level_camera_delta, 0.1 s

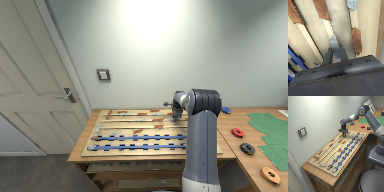R 240 640 563, 1 100 0, -1 0 100, 23. Base. Camera 674, 0 59 81, 100 0 0

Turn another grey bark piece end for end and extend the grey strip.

R500500500500500500493 B500500500
